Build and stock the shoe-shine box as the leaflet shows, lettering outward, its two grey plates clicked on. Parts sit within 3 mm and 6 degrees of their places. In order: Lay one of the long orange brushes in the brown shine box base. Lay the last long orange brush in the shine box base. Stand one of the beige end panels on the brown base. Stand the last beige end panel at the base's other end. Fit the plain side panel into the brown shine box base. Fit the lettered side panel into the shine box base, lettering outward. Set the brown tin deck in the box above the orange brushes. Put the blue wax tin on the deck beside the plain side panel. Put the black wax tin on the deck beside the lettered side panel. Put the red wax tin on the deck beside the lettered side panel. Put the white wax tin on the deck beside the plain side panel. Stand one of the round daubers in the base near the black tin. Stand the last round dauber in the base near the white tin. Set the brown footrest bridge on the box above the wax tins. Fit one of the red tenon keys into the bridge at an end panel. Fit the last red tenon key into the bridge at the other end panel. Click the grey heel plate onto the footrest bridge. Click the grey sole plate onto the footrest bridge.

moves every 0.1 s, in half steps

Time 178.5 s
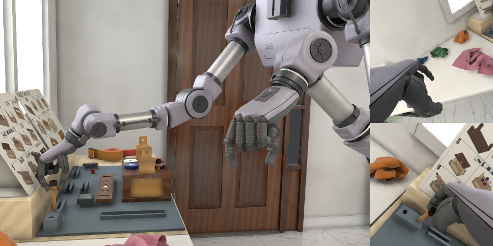C507 R407577518500600500401500483017t515530625i522562626m505562626r489540566l473538559e507518547 L533534420500600500591501542038t515490624i524418625m505456574r489460566l473462559e615534455

Rt501509497i500497499m500497498r500500499l500500499
Rt502518494i499493497m500493496r500500497l500500497
Rt502522492i499490496m500490495
Rr500500497l500500498
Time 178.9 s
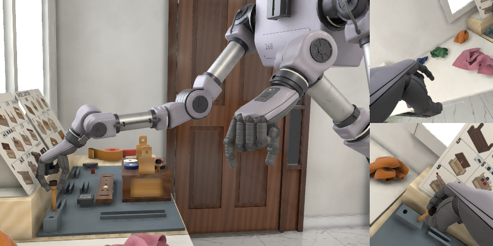C507 R407577518500600500401500483014t515533624i522562625m505562625r489540563l473538557e507518547 L533534420500600500591500542038t515490624i524418625m505456574r489460566l473462559e615534455

Ri499489497m500489496r500500497l500500498
Rl500500498
R500498500r500500497l500500498
R500488500
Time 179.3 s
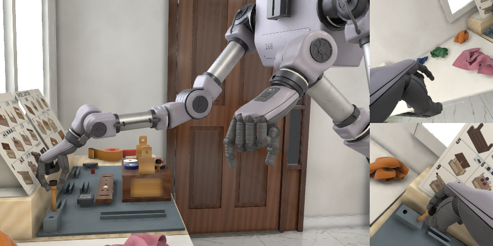C507 R407577518500600500401500483014t515533624i522562625m505562625r489540560l473538554e507518547 L533534420500600500591500542038t515490624i524418625m505456574r489460566l473462559e615534455

R502474499r500501497l500501498
R500454500
R504442505
R517446525500496500500r500501498l500501498
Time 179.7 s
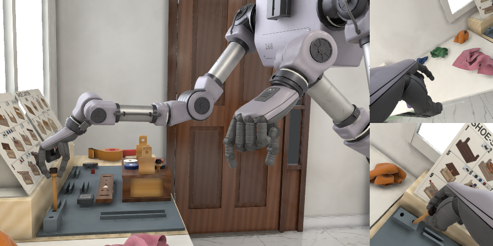C507 R408567519500600500402500482014t515533624i522561625m505562625r488541557l473539553e509519548 L533534420500600500591501542038t515490624i524418625m505456574r489460566l473462559e615534455

R532462546500492500500
R541476564500490500500
R542484566500490500500
R531492549500492500500
